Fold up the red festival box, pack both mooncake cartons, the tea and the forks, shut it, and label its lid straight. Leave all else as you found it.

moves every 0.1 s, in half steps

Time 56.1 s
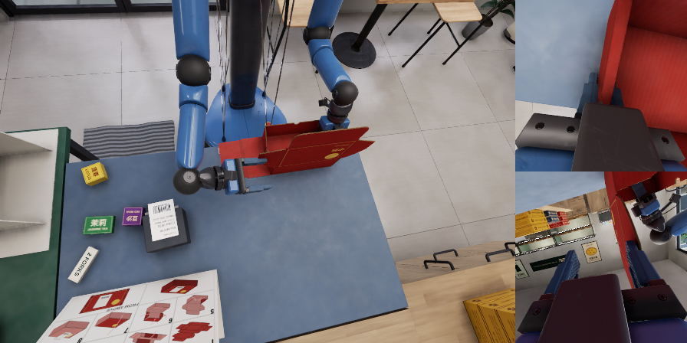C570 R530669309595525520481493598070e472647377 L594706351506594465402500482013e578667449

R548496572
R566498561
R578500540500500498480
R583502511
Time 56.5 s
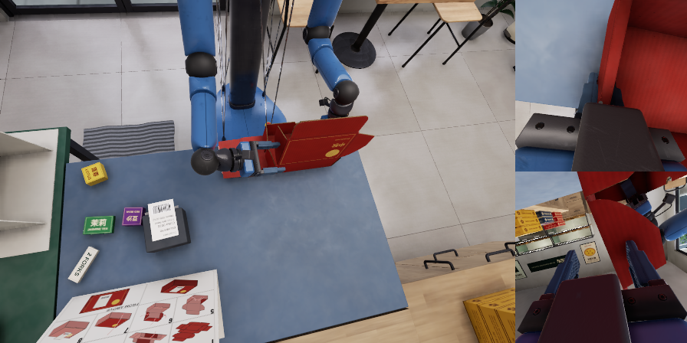C570 R542668321595524520481494598070e477655388 L594706351505593464402498481013e578667449

R572504493
R540504491
hold
hold
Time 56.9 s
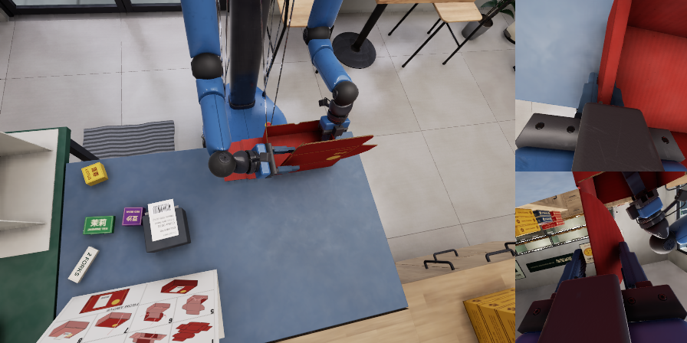C570 R552669320595524520481493598050e480653386 L594706351507594466402500480013e578667448

R500500500500500500460
R502500500500500500460
R502500500500500500471
hold
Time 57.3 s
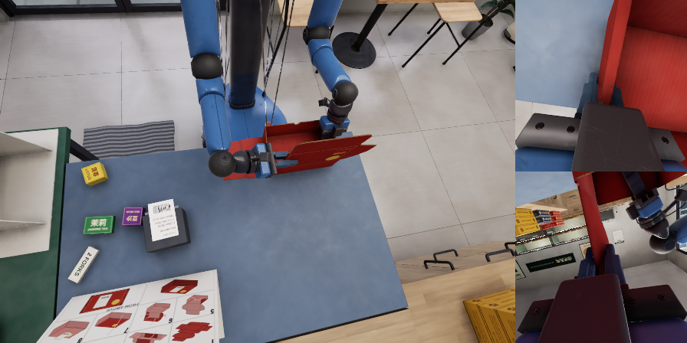C570 R552669320595524520480494598011e480653386 L594706351507594465402500481013e578667449

hold
hold
R502500498
R502500498500504500497
R502500498500504500497
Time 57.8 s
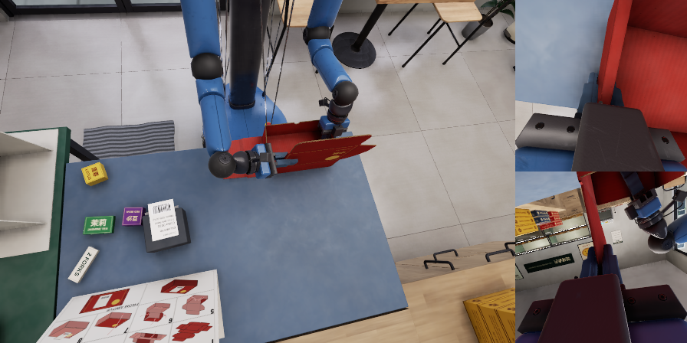C570 R552669320595524522479494598010e480653386 L594706351506594466402500482013e578666448

R502500498500504500497
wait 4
R502500498500504500516
hold
hold
hold
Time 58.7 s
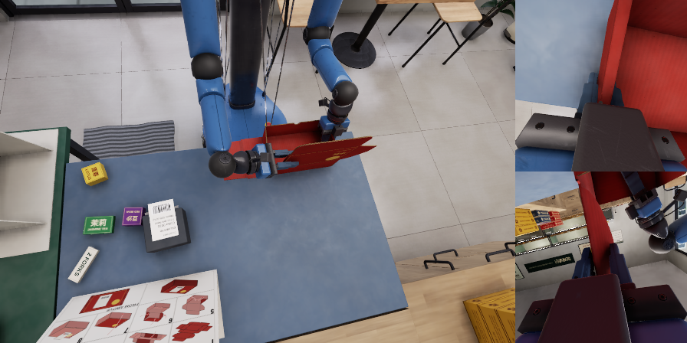C570 R552669320595524521480493598026e481653386 L594706351507594466402500481013e578666448

R488500498500502500530
R461500491
R439500487
R431500486
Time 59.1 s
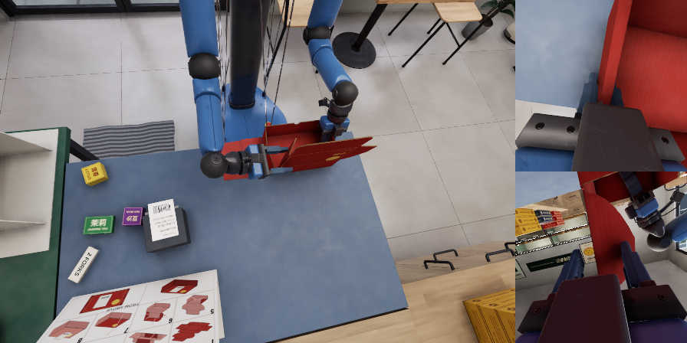C570 R545669318595524520481494598056e478653385 L594706351507594466402500481013e578667448

R441500489
R468500494
hold
hold
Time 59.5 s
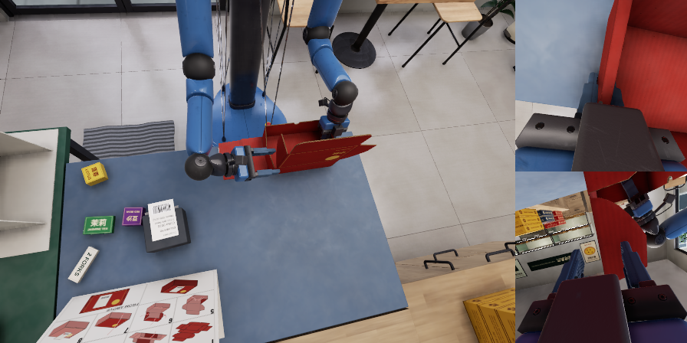C570 R537669317595524520481494598056e475653385 L594706351506594465402500481013e578667449

hold
hold
hold
R466504496489494504460
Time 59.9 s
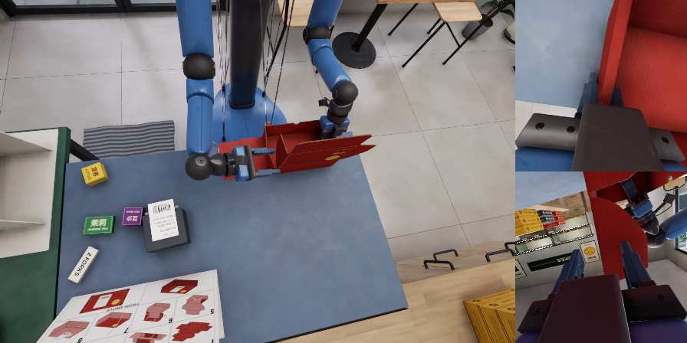C570 R536669317595524521480494598056e475653385 L594706351506594465402500481013e578667449

R432510492476488508460
R428512493464484510460
R437514501455480512500
R444514508452478516500
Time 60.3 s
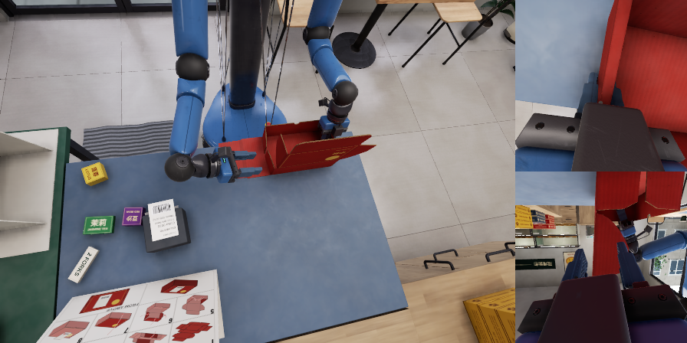C570 R521672316589538523467521592039e470651382 L594706351507594465402500481013e578667449

R445516511452478516460
R449516513451482514468
R451516516449486513500
R452518518451488514500
